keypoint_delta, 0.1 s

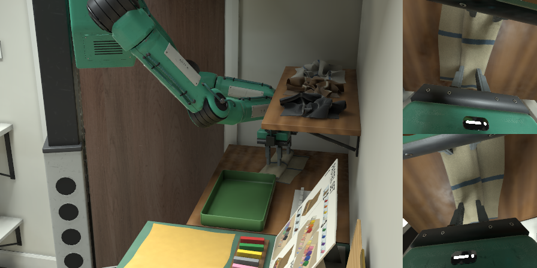R 256 789 1803, 5 100 -2, 92 -5 -38, 29. L 305 788 1908, 6 100 -2, -92 6 38, 29. Base. Camera 1629, 0 35 94, 100 1 0

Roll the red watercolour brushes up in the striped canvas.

R496504500495499502495501502 L497504500494499504495502504
